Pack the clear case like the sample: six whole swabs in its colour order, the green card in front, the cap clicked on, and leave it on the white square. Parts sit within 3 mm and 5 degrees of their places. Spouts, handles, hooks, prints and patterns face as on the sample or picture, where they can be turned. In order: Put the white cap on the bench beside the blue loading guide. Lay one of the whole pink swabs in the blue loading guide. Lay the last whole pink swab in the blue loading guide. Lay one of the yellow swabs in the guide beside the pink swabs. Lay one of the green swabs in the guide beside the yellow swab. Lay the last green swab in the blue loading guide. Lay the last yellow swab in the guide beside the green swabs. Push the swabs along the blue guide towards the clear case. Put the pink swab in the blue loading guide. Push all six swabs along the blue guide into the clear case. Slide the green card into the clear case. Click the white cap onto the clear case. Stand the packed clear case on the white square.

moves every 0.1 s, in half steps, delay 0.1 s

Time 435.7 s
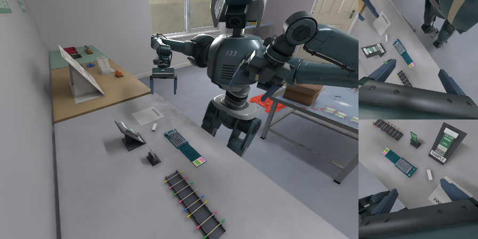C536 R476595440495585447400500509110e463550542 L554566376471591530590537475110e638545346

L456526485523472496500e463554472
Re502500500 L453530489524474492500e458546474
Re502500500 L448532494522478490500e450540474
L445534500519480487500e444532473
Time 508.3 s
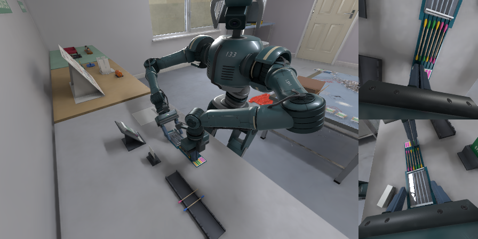C536 R490637402540571442417501444064e454578505 L510637366501600499584500554002e573559333

hold
hold
R500500500500500500497
R500500500500500500496
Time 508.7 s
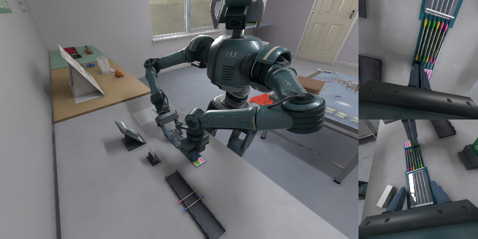C536 R490637402540571442417501444064e454578505 L510637366501600499584500554002e573559333

hold
R500500500500500500497
hold
R500500500500500500497
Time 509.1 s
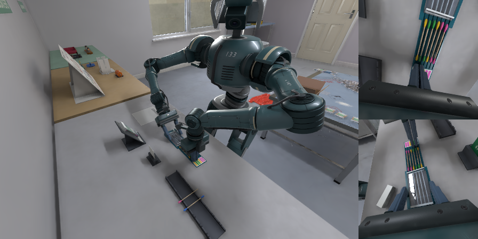C536 R490637402540571442417501444057e454578505 L510637366500600499584500554002e573559333

hold
R500500500500500500497
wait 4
R500500500500500500512
hold
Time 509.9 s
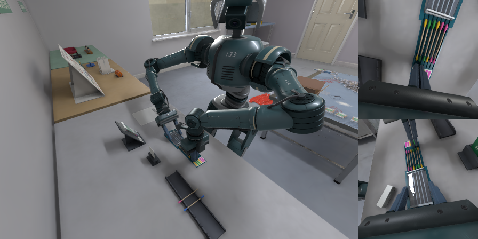C536 R490637402540571442417501444052e454578505 L510637366500600499584500554002e573559333

hold
hold
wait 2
R497494504
R494482509
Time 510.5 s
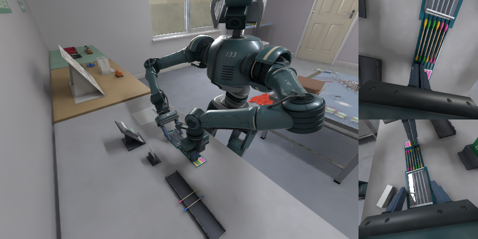C536 R490637402540571442417502444064e454578505 L510637366500600499584500554002e573559333

R491472513
R491470515
R491476513e497482516
R495484507e498488512
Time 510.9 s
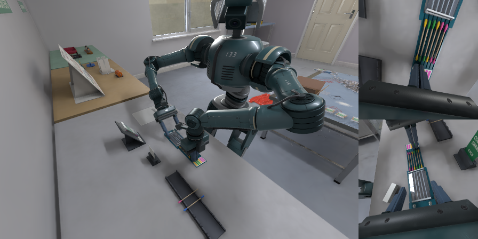C536 R488632405540571442417501444064e454576508 L510637366500600499584500554002e573559333

R497492504e499494506
R500496502 Le500494498
hold
hold
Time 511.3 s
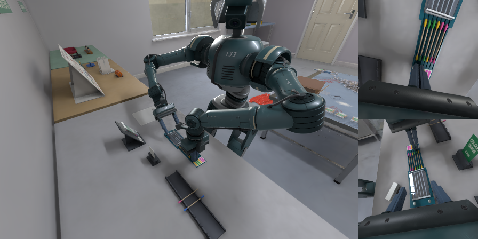C536 R488630406540571442417501444064e454574510 L510637366500600499584500554002e573558333

hold
hold
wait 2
R505510495500500502497
R508520489
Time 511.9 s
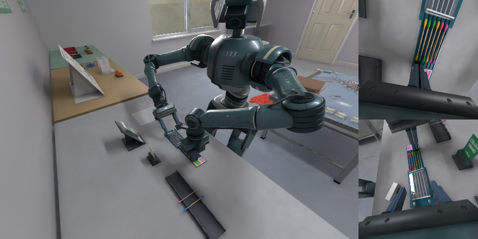C536 R488630406540571442417501444063e454574510 L510637366500600499584500554002e572558333

R509526487
R509528487
R508522489
R505514495
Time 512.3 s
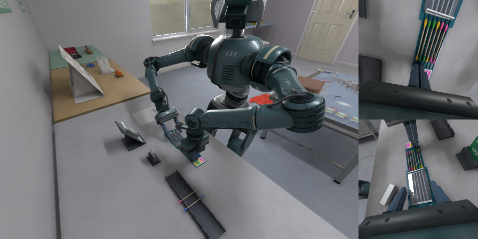C536 R490636403539572442417501444061e454576506 L510637366500600499584500554002e572558333

R500508498
R500504498
hold
R500500500
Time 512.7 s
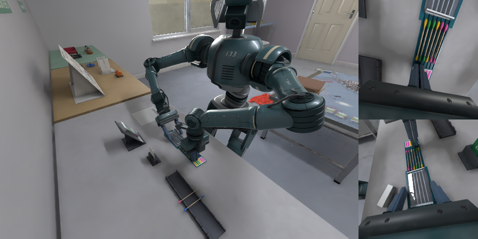C536 R490637402539572442417501444061e454577505 L510637366500600499584500554002e572558333

hold
R498500500498500500497
R500500500498500500496
R500500500500500500500
R500500500500500500497
